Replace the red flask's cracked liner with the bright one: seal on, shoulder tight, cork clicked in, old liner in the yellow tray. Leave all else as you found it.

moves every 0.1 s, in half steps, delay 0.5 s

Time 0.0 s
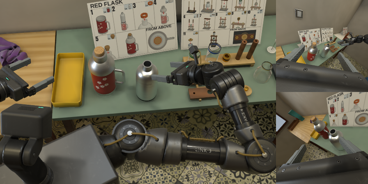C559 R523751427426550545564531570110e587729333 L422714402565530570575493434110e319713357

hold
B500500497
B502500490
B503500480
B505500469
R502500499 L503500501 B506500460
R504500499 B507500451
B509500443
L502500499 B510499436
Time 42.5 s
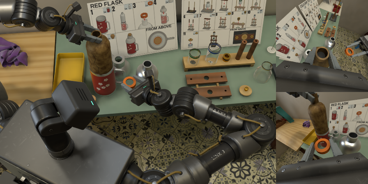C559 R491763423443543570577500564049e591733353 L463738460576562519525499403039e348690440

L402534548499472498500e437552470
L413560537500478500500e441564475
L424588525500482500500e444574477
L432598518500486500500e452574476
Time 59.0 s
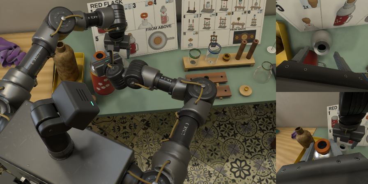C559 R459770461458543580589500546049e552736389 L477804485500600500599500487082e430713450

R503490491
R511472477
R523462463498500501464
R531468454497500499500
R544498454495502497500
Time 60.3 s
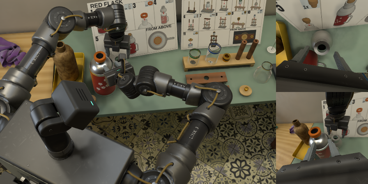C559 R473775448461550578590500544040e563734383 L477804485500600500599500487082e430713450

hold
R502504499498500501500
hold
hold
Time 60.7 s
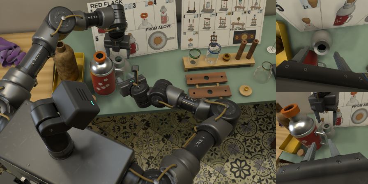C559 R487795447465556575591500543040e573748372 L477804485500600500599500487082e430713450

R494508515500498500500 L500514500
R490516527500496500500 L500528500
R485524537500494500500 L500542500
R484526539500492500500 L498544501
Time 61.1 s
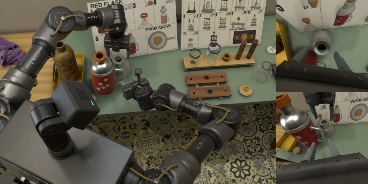C559 R488798446465557574591500542040e574749371 L477804485500600500599500487082e430713450

R482524542500492500500 L497540499
R484524539502492499500 L498530501
R486522534502494499500 L500518500
R490518527500496500460 L500506500500498500466
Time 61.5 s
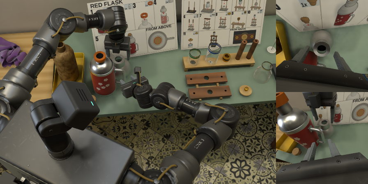C559 R487800450464557574590500544040e572750372 L477808485500600500599500487082e431715450

R493510517
R498504507500498500500
R500500500
hold
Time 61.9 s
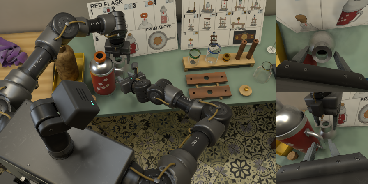C559 R483806459460557572587500549040e566753376 L477816486500600500599500487082e432721450

hold
L500496500
L500474500
L500448500500498500500
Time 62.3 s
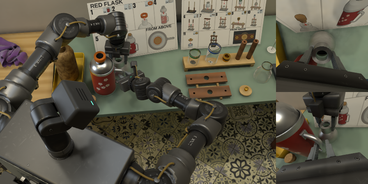C559 R482807461458557571586500551016e564754377 L477816486500600500599500488058e432721450

L503422503502486499500
L504408507500470500500
L509392509500452500500
L513386508498440501500
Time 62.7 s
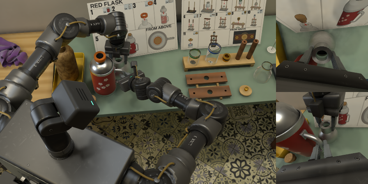C559 R483807461458557571586500551012e564754377 L477815486500600499599500488058e432721450

L512382498501434502500e518432477
L509384484501432502500e508418474
L504384469501434502500e494410475
L501388458498436501500e485408473
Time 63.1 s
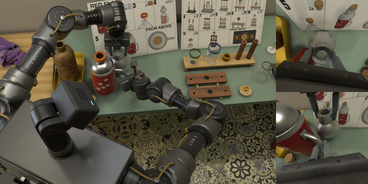C559 R483807461458557571586500551012e564754377 L478797487501600500600499507058e431710450

L497392448498436501500e475406470
L492398439500434500500e468406467
L478408434500426500500e449408468
L458422430498420501500e430418475
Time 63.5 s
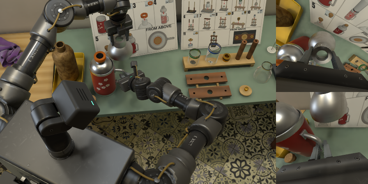C559 R483807461458557571586500551012e564754377 L480776485500600501589500546058e433699446

L432452434498416501500e404440492
L417486441498422501500e396462503
L423504454498436501500e408482508
L443508468497454499500e431496508
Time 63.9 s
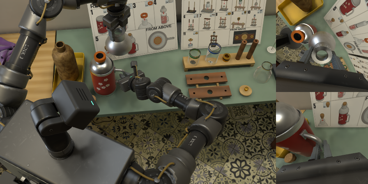C559 R483807461458557571586500551012e564754377 L479755475500600501560499580058e428681441

L471506482498476501500
L489504493500492500500
hold
hold
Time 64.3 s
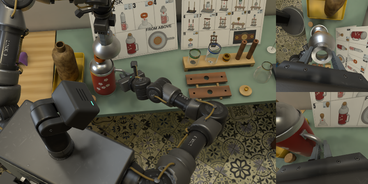C559 R483807461458557571586500551012e564754377 L464747462500600501504499600058e407667438

hold
hold
hold
L500518500
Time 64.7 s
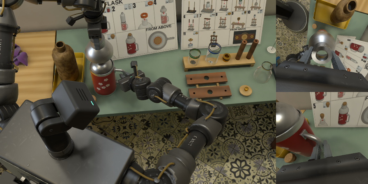C559 R483807461458557571586500551012e564754377 L460748459500600500493500600058e402667439

L500538500
L500554500
L500556500
L499558498
L499556498
L499548498
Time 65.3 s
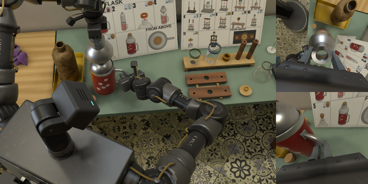C559 R483807461458557571586500551012e564754377 L460749459500600500494500600058e402668440

L502534499
L502522499
L500518500e505506503
L498522501
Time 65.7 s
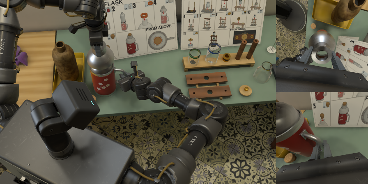C559 R483807461458557571586500551012e564754377 L460761459500600500494500600058e402674444

L498516501
hold
hold
hold
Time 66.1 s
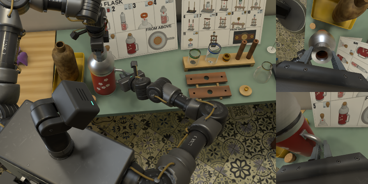C559 R483807461458557571586500551012e564754377 L461768459500600500494500600058e403679446

hold
L500502500498514501500
L500502500499534503500
L502502499499568503500
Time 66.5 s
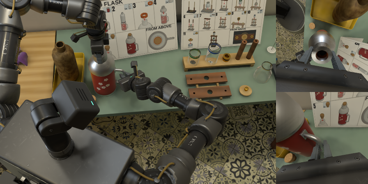C559 R483807461458557571586500551012e564754377 L460771459501600500494500600058e403680447

L502502499498598501500e509484491
L500502500498616501500
L499502498500622500500
L499502498500620500500e504498499
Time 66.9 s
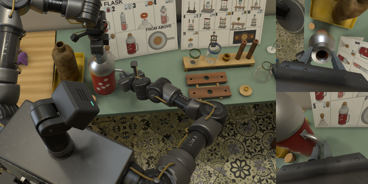C559 R483807461458557571586500550012e564754377 L460771459501600500500500600058e403680447

R500498500500500500500 L502502499498620501500
L500502500498622501500e503506503
L499502498500622500500
L499502498500620500500
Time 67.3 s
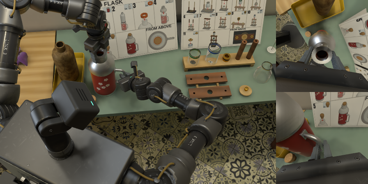C559 R483807461458557571586500550012e564754377 L460771459500600500561500579058e404678446

L500502500500620500500e503504501
L500502500500620500500
L500502500500618500500e502510506
L500502500500620500500
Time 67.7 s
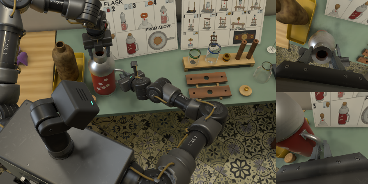C559 R483807461458557571586500551012e564754377 L460771459500600500600500508058e404677445

L500502500500620500500
L500502500500620500500e501502502
L500502500500620500500
L500502500500620500500e499504503
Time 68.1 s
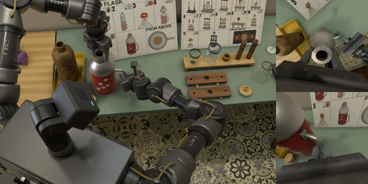C559 R483807461458557571586500550012e564754377 L460772459500600500573500432058e404677445

L500502500500620500500
L500502500500620500500e501498497
L500502500500616500514e497506503
L500502500500598500500
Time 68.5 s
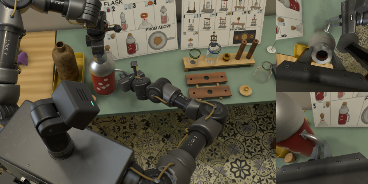C559 R483807461458557571586500550012e564754377 L460772459500600500499500400058e405677445

L500502500498574501500
L500500500500528500500
L500498500500482500500
L500498500500432500500
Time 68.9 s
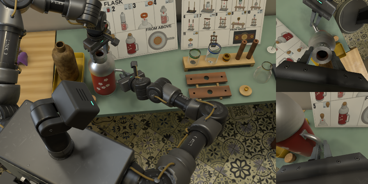C559 R483807461458557571586500551012e564754377 L460772459500600500426500433058e405676445

L500500500500400500500
L500500500500382500500
L499500498500380500500
L499500498500380500500
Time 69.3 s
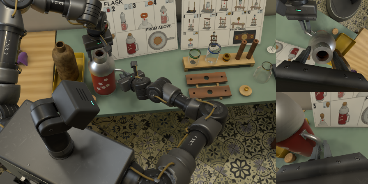C559 R483807461458557571586500551012e564754377 L461772459500600500406500465072e405677445

L499500498500382500500
L500500500501382502500e498514507
L500500500501380502500
L500498500503380501500e501496497
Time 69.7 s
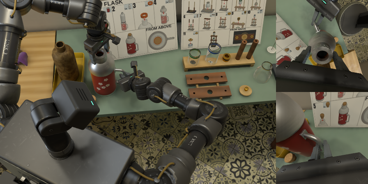C559 R483807461458557571586500551012e564754377 L461772460500600500449500414072e404680447

L499498498502380499500
L499498498500380500500e500498500
L499500498500380500500e499494498
L500500500500380500500
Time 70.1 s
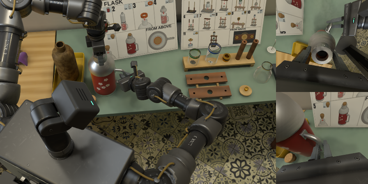C559 R483807461458557571586500551012e564754377 L460772459500600500528500404072e403684449

L500500500500380500500e501504502
L500500500500380500500e501496497
L500500500501380502500
L499500498501380502500e501504502
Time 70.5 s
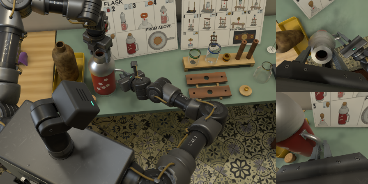C559 R483807461458557571586500551012e564754377 L460772459500600500590500456072e402685449

L499500498500382500500e499496498
L500500500500380500500
L500498500500384500477e500500500
L500498500500404500500
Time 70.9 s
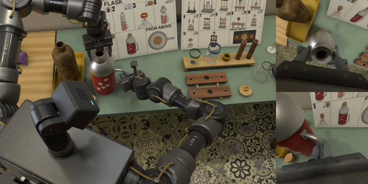C559 R483807461458557571586500551012e564754377 L460772460500600500593500536072e402684449

L499498498500428500500
L499500498500460500500
hold
hold
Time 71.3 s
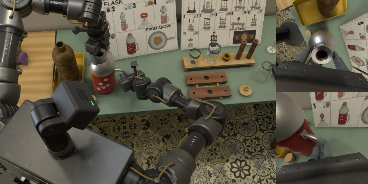C559 R483807461458557571586500551012e564754377 L461772459500600500536500593072e403684449

L500500500500500500500
hold
hold
hold
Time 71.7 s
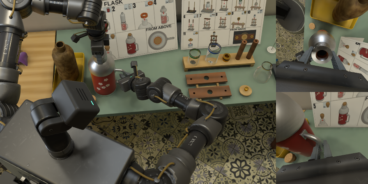C559 R483807461458557571586500551012e564754377 L460772459500600500494500600058e402685450

L499500498500514500500
L499500498500532500500e503490495
L500500500500568500500
L500502500500598500500
L500502500500614500500e505480490
L500502500500618500500
L500502500500620500500
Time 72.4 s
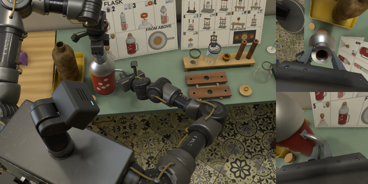C559 R483807461458557571586500551012e564754377 L460772459500600500500500600058e402686450

L500502500500622500500
L500502500500620500500e507480489
L500502500500620500500
L500502500500620500500e503494497
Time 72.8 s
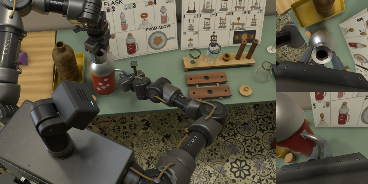C559 R483807461458557571586500550012e564754377 L460772459500600500561500579058e403682448

L500502500498620501500
L500500500498620501500
L500500500498622501500e501504502
L502502499500620500500
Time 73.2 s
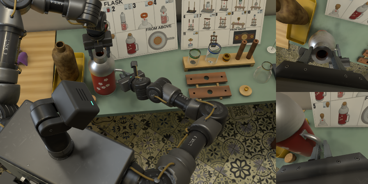C559 R483807461458557571586500550012e564754377 L460772459500600500600500508058e404679446

L500500500500620500500e499504503
L500500500500620500500
L502500499498620501500
L502500499498620501500e501504502
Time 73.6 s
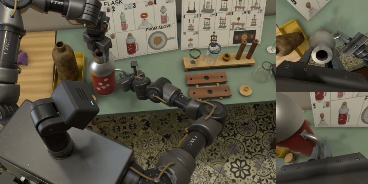C559 R483807461458557571586500550012e564754377 L460772459500600500573500432058e405677445

L501500497498620501500
L499500498498620501500e497508505
L499500498498616501515
L501500497498598501514
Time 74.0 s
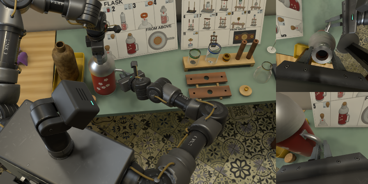C559 R483807461458557571586500550012e564754377 L460772459500600500499500400058e405677446

L501500497498572501500
L499500498498528501500
L498500501500482500500
L498500501500434500500
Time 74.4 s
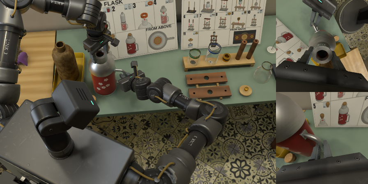C559 R483807461458557571586500551012e564754377 L460773460500600501426501433058e405677446

L500500500500400500500
L500500500501382502500
L499500498501380502500
L499498498500380500500
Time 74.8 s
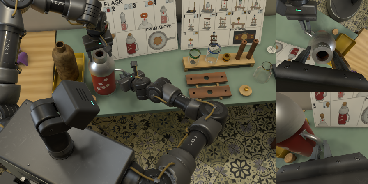C559 R483807461458557571586500551012e564754377 L460773459500600500406500465072e405677445

L499500498500380500500
L500500500500380500500
L500500500500380500500e498516507
L500498500500380500500e500502500
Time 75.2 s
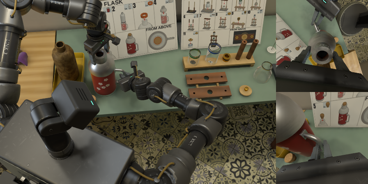C559 R483807461458557571586500551012e564754377 L460773460500600500448500414072e404680447

L499500498501380502500e501496497
L499500498501380502500
L500500500501380502500e501494497
L500500500502380499500
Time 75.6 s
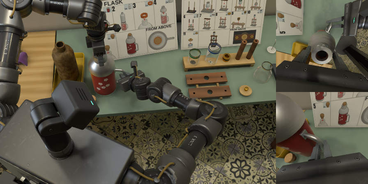C559 R483807461458557571586500551012e564754377 L460773459500600500528500404072e403684449

L500498500502382499500e498502501
L499500498500380500500e499496498
L499500498500380500500
L499498498500380500500e501504502
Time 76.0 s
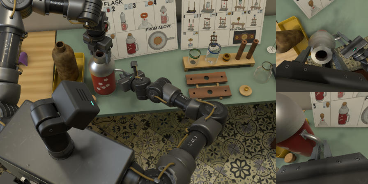C559 R483807461458557571586500550012e564754377 L460773459500600500590500456072e403685450

L500500500500380500500e504498499
L500500500500380500500
L500498500500384500476e501504502
L500498500500402500500e500502500
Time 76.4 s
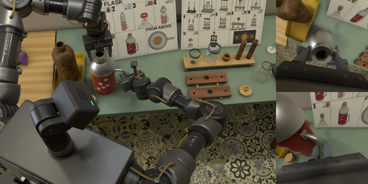C559 R483807461458557571586500551012e564754377 L460773459500600500593500536072e402685449

L497500499500430500500e504490494
L499500498500460500500
hold
hold
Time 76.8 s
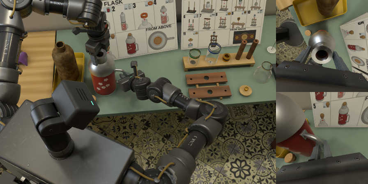C559 R483807461458557571586500551012e564754377 L461773459500600500536500593072e403685450

hold
hold
hold
hold
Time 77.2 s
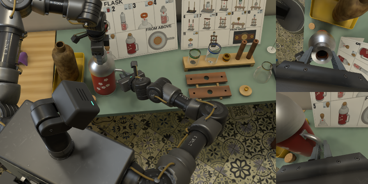C559 R483807461458557571586500551012e564754377 L460773459500600500494500600058e403684449

L500500500500518500500
L500500500500540500500
L499500498500574500500e504484492
L499500498500600500500
L500500500500616500500
L500500500500620500500e509480489
L500500500498618501500
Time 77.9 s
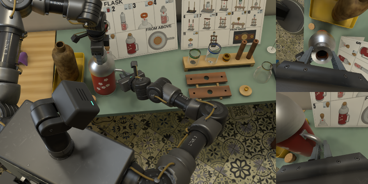C559 R483807461458557571586500550012e564754377 L460773459500600500501500600058e403684449

L499500498500620500500
L499500498500618500500e503496497
L500500500500620500500
L500500500498618501500
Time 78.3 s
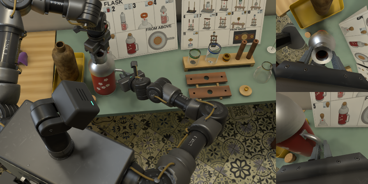C559 R483807461458557571586500550012e564754377 L460773459500600500564500577058e403681448

L500500500500618500500e501502502
L499500498500618500500
L500500500500620500500e501504502
L500500500500620500500e503502501
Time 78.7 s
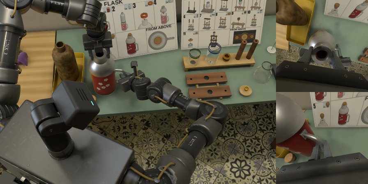C559 R483807461458557571586500550012e564754377 L460773459500600500600500505058e404678446

L500500500500618500500
L500498500500608500500e501502502
L499498498500598500500
L501498497500584500500
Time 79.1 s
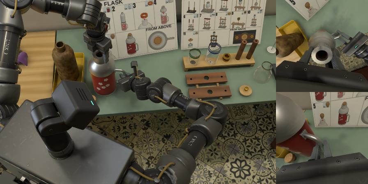C559 R483807461458557571586500550012e564754377 L460773459500600500572500431058e404678446

L501498497500574500500
L501498497500568500500e501504502
L499498498498566501500
L500498500498566501500e499506503
